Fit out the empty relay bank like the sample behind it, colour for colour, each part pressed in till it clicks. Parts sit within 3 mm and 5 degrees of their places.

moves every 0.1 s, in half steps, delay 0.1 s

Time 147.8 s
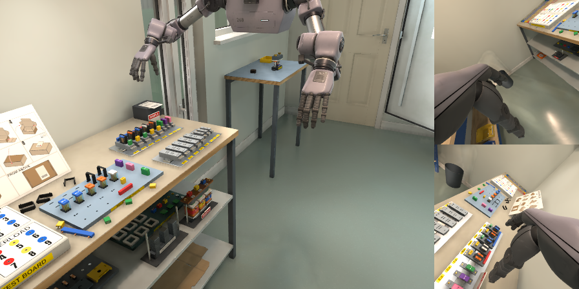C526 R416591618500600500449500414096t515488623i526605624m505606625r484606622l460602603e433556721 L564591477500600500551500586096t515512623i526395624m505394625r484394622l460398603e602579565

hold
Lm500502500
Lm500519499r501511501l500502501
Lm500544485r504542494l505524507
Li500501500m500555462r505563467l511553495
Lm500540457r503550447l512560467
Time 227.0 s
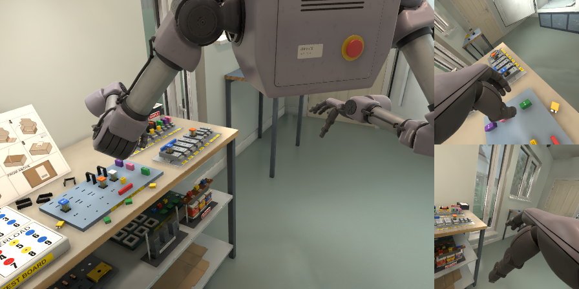C526 R585612517452581534495459591096t515488623i526605624m505606625r484606622l460602603e626578400 L416632512506600492445497417034t515478625i523429625m505429626r489460566l473462560e430579423

L421498399
L421500402500500497500
L418504402502498499500
L415508404503496500500
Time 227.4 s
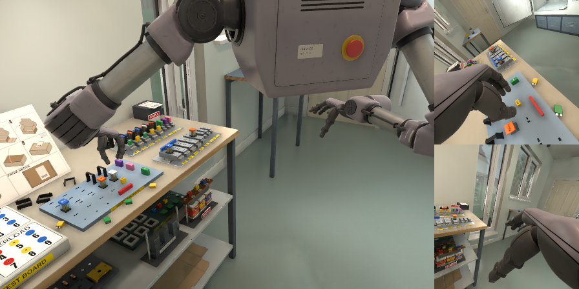C526 R585612517452581534495459591096t515488623i526605624m505606625r484606622l460602603e626578400 L400632491508599492445498417034t515478625i523429625m505429626r489460566l473462560e416560408

L416510409504496502500
L411514410504496505500
L410520414505496506500
L412530423506496508500
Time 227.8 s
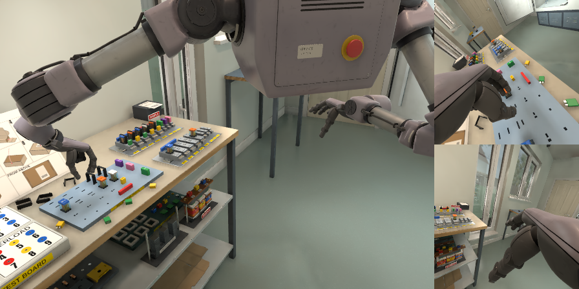C526 R584612517452581534496459591096t515488623i526605624m505606625r484606622l460602603e626578400 L384634475506600495447499415034t515478625i523429625m505429626r489460566l473462560e411549404

L412540430508494509500
L439544452505496506500
L465542474502498506500
L489528493
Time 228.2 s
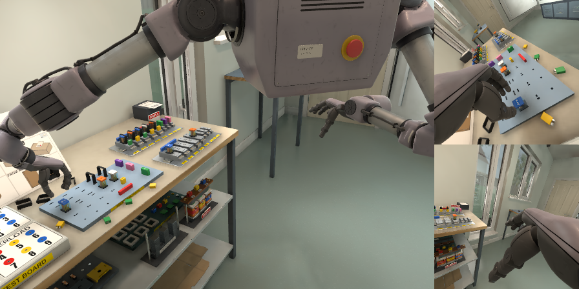C526 R585612517452581535496459591096t515488623i526605624m505606625r484606622l460602603e626578399 L368643462501600500450501413034t515478625i523429625m505429626r489460566l473462560e413555409

L497514500
L500504500
L500502500
hold
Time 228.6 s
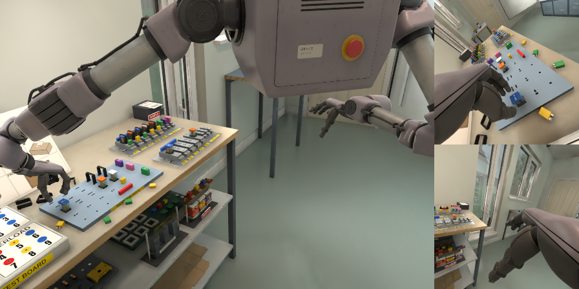C526 R585612517452581535496459591096t515488623i526605624m505606625r484606622l460602603e626578400 L367645461500600500450500414034t515478625i523429625m505429626r489460566l473462560e414556410

hold
L513510503
L522522505
L519536505
L507540505
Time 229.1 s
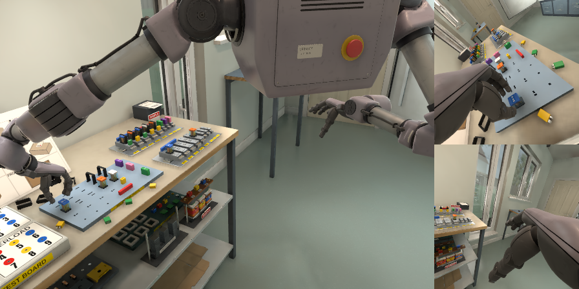C526 R585612517452581535496459591096t515488623i526605624m505606625r484606622l460602603e626578399 L370648462500600500450500414034t515478625i523429625m505429626r489460566l473462560e416559410

L500534503
L500524500
L500514500
L500506500
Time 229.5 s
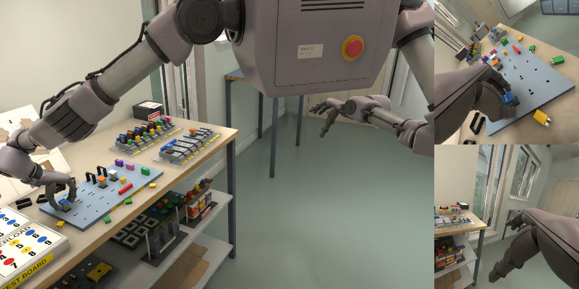C526 R585612517452581535496458591096t515488623i526605624m505606625r484606622l460602603e626578399 L370654462500600500450500414034t515478625i523429625m505429626r489460566l473462560e418564416

hold
hold
hold
Lt500495500i500503500m500504500
Lt500494500i500504500m500505500
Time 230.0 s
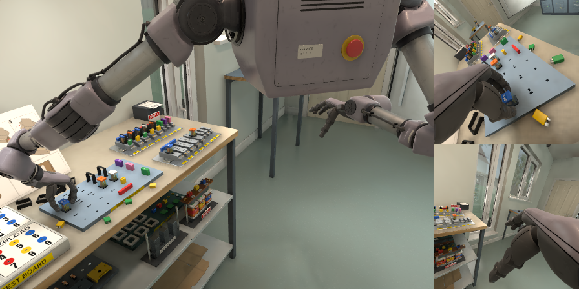C526 R585612517452581535496459591096t515488623i526605624m505606625r484606622l460602603e626578399 L370655463500600500450500414032t515477625i523430625m505430626r489460566l473462560e418564416

Lt500494500i500504500m500505500
Lt500494500i500504500m500506500
Lt500495500i500504500m500506500
Lt500495499i500504500m500506499
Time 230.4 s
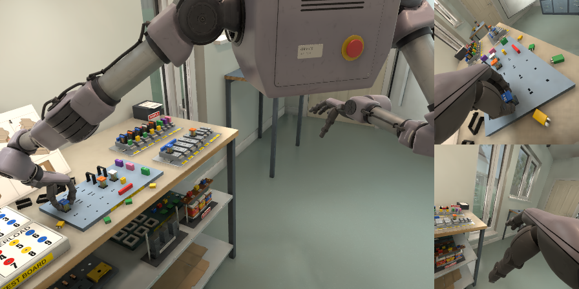C526 R585612517452581535496459591096t515488623i526605624m505606625r484606622l460602603e626578400 L370655463500600500450500414020t515470625i522435625m505436626r489460566l473462560e418564416

Lt500500499i500505500m500500499
Lt501484495i500506498m500508496r500500499l500500499
Lt503470488i499512495m500514493r500500497l500500497
Lt505460481i499517493m500520491
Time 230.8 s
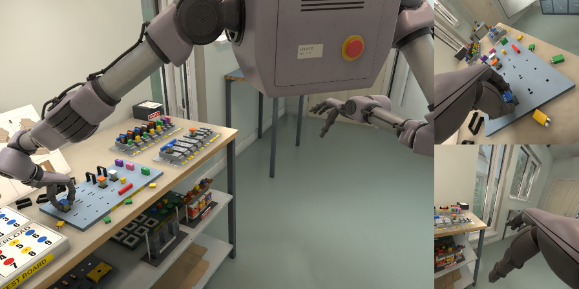C526 R585612517452581535496459591096t515488623i526605624m505606625r484606622l460602603e626578400 L370655462500600500450500414017t514468624i522437625m505437625r489460565l473462558e418564416

L500500500r500500497l500500498
Lt506463482r500500497l500500498
Li499518493m500520490l500500498
Lr500500497l500500498
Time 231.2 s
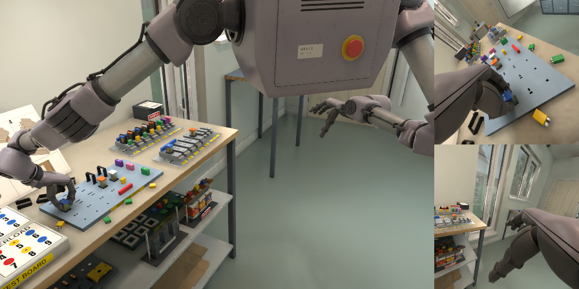C526 R585612517452581535496459591096t515488623i526605624m505606625r484606622l460602603e626578400 L370655462500600500450500414016t514467624i522437625m505437625r489460561l473462555e418564416

hold
Lr500499497l500499498
L500492500
L500478500
L505458509r500499498l500499498
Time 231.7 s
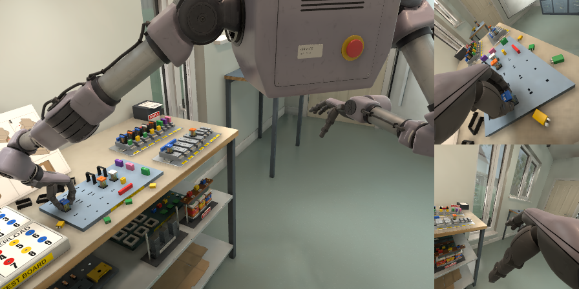C526 R585612517452581535496458591096t515488623i526605624m505606625r484606622l460602603e626578400 L370654463500600500450500414016t514467624i522437625m505437625r488459557l473461553e417562414

L517440527
L541434552
L561442576
L574454592500498497500
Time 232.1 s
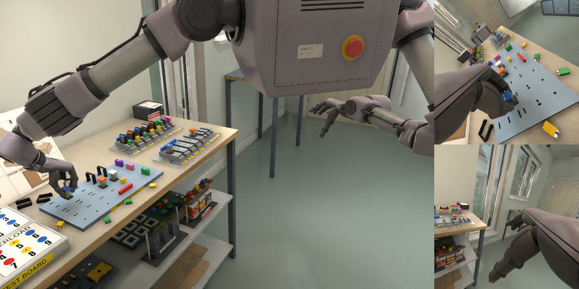C526 R584612517452581534496459591096t515488623i526605624m505606625r484606622l460602603e626578400 L376642470499600499450499414016t514467624i522437625m505437625r488458556l472460551e413552404

L577464598
L578472599
L579478601
L579484601503498500500
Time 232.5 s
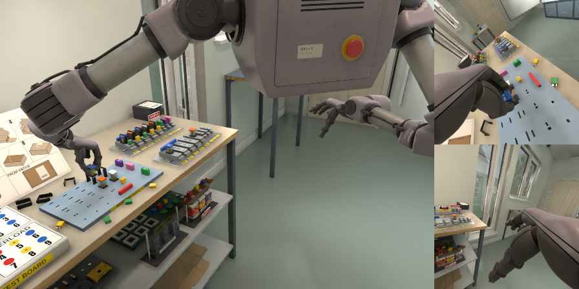C526 R585612517452581535496459591096t515488623i526605624m505606625r484606622l460602603e626578399 L392635490500600499450499413016t514467624i522437625m505437625r488458556l472460551e416559407

L579488603
L578490602
L578492602500498500500
L579496601
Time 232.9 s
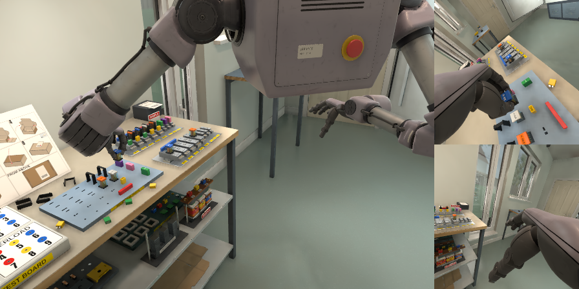C526 R585612517453581535496458591096t515488623i526605624m505606625r484606622l460602603e626578399 L408632511500600500451500413016t514467624i522437625m505437625r488458556l472460551e429577421

L582498604
L580500602
L578504602
L579508601500498500500
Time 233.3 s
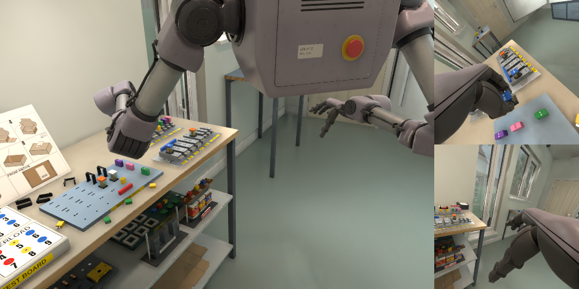C526 R585612517452581535496458591096t515488623i526605624m505606625r484606622l460602603e625578399 L425632533500600500452500412016t514467624i522437625m505437625r488458556l472460551e447588443

L579510601
L579514601501498502500
L580518602
L573528593
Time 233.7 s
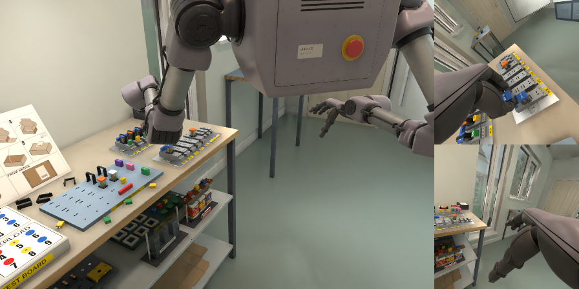C526 R585612517453581535496458591096t515488623i526605624m505606625r484606622l460602603e626578399 L442635554501600500453500412016t514467624i522437625m505437625r488458556l472460551e464587464

L568538587
L549542561
L524540532
L505532509
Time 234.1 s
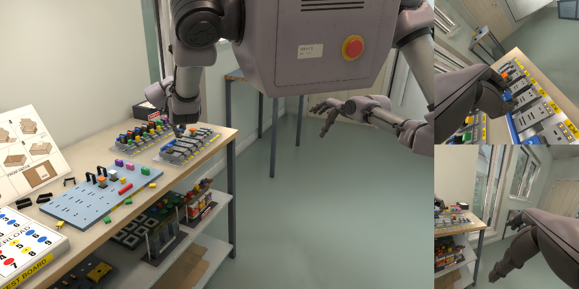C526 R585612518452581535496458591096t515488623i526605624m505606625r484606622l460602603e626578399 L454642570500600500453500412016t514467624i522437625m505437625r488458556l472460551e472579478

L498518501500498500500t507464482r500499500l500499499
hold
hold
L499500498
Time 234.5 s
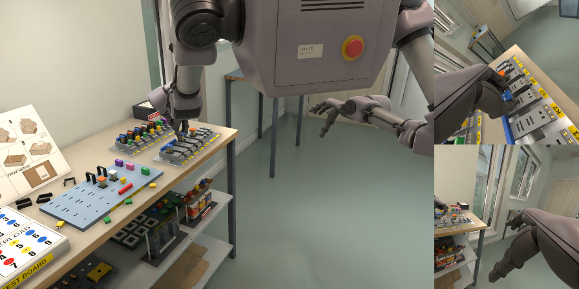C526 R585612517452581535496458591096t515488623i526605624m505606625r484606622l460602603e626578399 L454646570500600500454500411016t515467624i522437625m505437625r488457556l472460551e472578479

hold
hold
L502506499501504502500
L500510497503508500500
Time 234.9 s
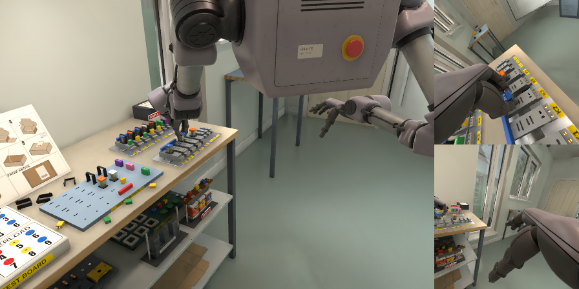C526 R585612517452581535496459591096t515488623i526605624m505606625r484606622l460602603e626578400 L454646570500600500453500411016t516467624i522436625m505437625r488457556l472460550e472579479

L502510496503508500500
hold
L502504499
L500506500
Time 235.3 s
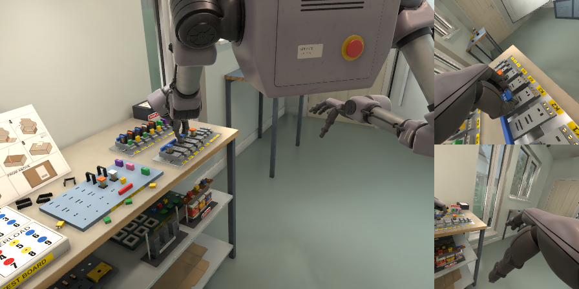C526 R585612517452581535496459591096t515488623i526605624m505606625r484606622l460602603e626578400 L455647570500600501450501414016t516467624i522436625m505437625r488457556l472460550e471579478

L500510497
L500514494
L502520493
L502524490
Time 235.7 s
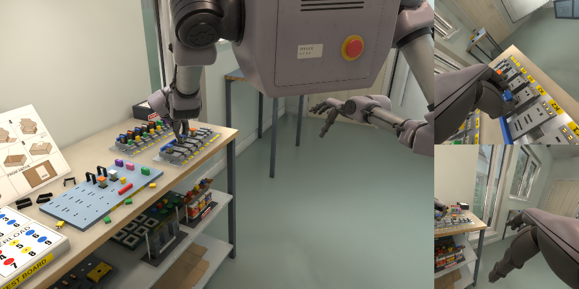C526 R585612517452581535496458591096t515488623i526605624m505606625r484606622l460602603e626578399 L455648570500600502450501414015t516467624i522436625m505437625r488457556l472460550e471578479

L503530487
L503534485t504463482m500519491
hold
L504530483
